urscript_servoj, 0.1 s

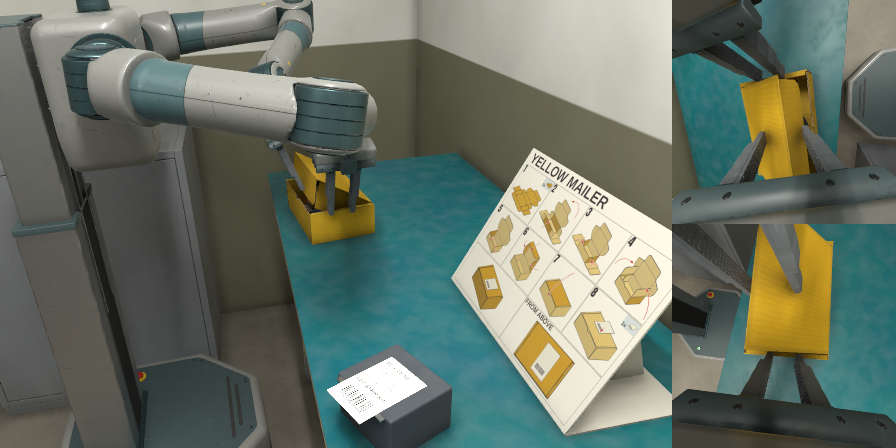R joints 87 44 -102 120 85 -64 -15, 505 -131 88, -1 27 -96, 100 0 -1, 39. L joints 95 9 -107 127 66 -85 35, 468 -18 124, 35 2 -94, -93 -6 -35, 66. Torso joints 718. Base. Camera 232 -1268 612, 20 88 -44, 97 -24 -5
servoj([1.5104, 0.7673, -1.7751, 2.0874, 1.4905, -1.1157, -0.2554]) # right
rq_move(178) # right
servoj([1.6583, 0.1639, -1.8666, 2.2174, 1.1585, -1.4922, 0.6031]) # left
rq_move(124) # left
set_torso([0.718])
set_base([0.000, 0.000, 0.0000])

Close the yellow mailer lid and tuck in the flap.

servoj([1.5011, 0.7605, -1.7863, 2.0847, 1.4612, -1.1143, -0.2420]) # right
rq_move(179) # right
servoj([1.6362, 0.1401, -1.9022, 2.2356, 1.0854, -1.5170, 0.6585]) # left
rq_move(138) # left
set_base([0.000, 0.000, -0.0001])
